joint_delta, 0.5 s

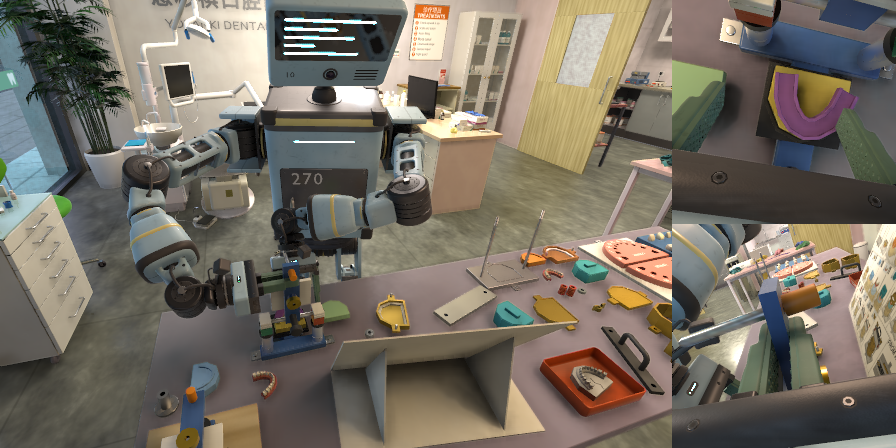R joints 99 34 -121 74 21 70 64, 480 -74 228, -25 97 1, 96 25 -12, 11. L joints 93 -4 -107 99 55 -90 123, 386 -72 81, 47 11 -88, 24 -97 1, 92. Torso joints 506. Base. Camera 1057 -15 678, -87 5 -48, 4 100 2

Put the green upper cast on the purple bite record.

R501501500500500501500499 L498623478688492483564500 B500500500
